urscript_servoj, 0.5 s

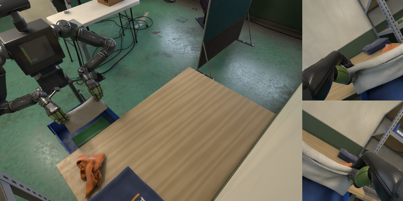R joints 13 31 -44 122 -28 -55 66, 497 -108 951, 63 15 -76, 77 -1 64, 2, tips 16 31 124, 21 49 125, 3 47 125, -13 47 122, -28 89 109. L joints 47 46 -85 123 -27 -70 98, 494 109 954, 63 -14 -76, -77 0 -64, 5, tips 15 -33 126, 21 -52 126, 5 -53 126, -12 -44 120, -27 -48 109. Torso joints 475. Base. Camera 1345 -149 1849, -50 42 -76, 68 73 -5
servoj([0.2273, 0.5492, -0.7610, 2.1325, -0.4807, -0.9651, 1.1506]) # right
rq_move(250) # right
set_thumb([0.016, 0.031, 0.124]) # right
set_index([0.021, 0.049, 0.125]) # right
set_middle([0.003, 0.047, 0.125]) # right
set_ring([-0.013, 0.047, 0.122]) # right
set_little([-0.028, 0.089, 0.109]) # right
servoj([0.8217, 0.8059, -1.4766, 2.1498, -0.4725, -1.2218, 1.7035]) # left
rq_move(243) # left
set_thumb([0.015, -0.033, 0.126]) # left
set_index([0.021, -0.052, 0.126]) # left
set_middle([0.005, -0.053, 0.126]) # left
set_ring([-0.012, -0.044, 0.120]) # left
set_little([-0.027, -0.048, 0.109]) # left
set_torso([0.475])
set_base([0.000, 0.000, 0.0000])

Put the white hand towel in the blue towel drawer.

servoj([0.2270, 0.5509, -0.7598, 2.1328, -0.4791, -0.9647, 1.1513]) # right
rq_move(255) # right
set_thumb([0.019, 0.062, 0.110]) # right
set_index([0.019, 0.029, 0.115]) # right
set_middle([0.005, 0.037, 0.120]) # right
set_ring([-0.012, 0.048, 0.122]) # right
set_little([-0.028, 0.088, 0.110]) # right
servoj([0.8228, 0.8043, -1.4763, 2.1500, -0.4687, -1.2227, 1.7011]) # left
rq_move(255) # left
set_thumb([0.019, -0.073, 0.107]) # left
set_index([0.019, -0.031, 0.117]) # left
set_middle([0.005, -0.041, 0.120]) # left
set_base([-0.001, -0.017, 0.0004])
